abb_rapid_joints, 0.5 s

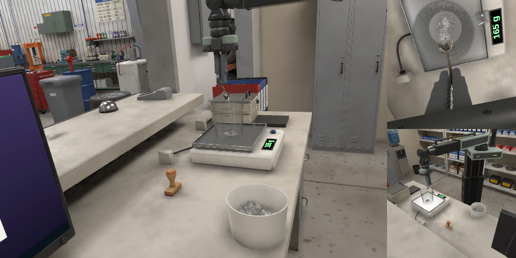R joints 55 223 5 -91 -100, 493 -591 293, 6 6 -100, -71 70 0, 6. Torso joints 949. Camera 939 320 450, -32 -90 -30, -93 36 -9
MoveAbsJ [54.8,222.8,4.8,-91.1,-100.0], vmax, fine, tool0;
g_MoveTo 6.4;
Set_torso [948.6];

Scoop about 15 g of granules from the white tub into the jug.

MoveAbsJ [63.3,252.2,24.3,-98.3,-106.8], vmax, fine, tool0;
g_MoveTo 0.0;
